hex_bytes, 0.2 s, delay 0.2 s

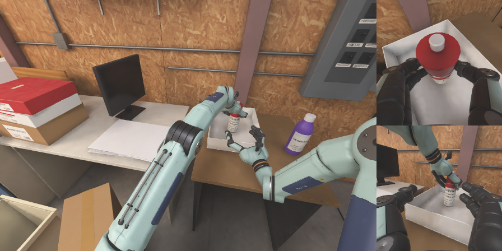R 255 464 580, -15 -10 98, 99 -2 15, 104, tips 0 -64 176, 15 63 178, -15 63 178. L 292 501 814, 45 69 56, 78 0 -63, 56, tips 0 41 176, 15 -36 178, -15 -38 178. Camera 636, 0 59 81, 100 0 0

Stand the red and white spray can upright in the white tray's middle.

8008018008008008005018008008008008008008008008007F67FE80D800800800A1580094385580070183F8006F483F
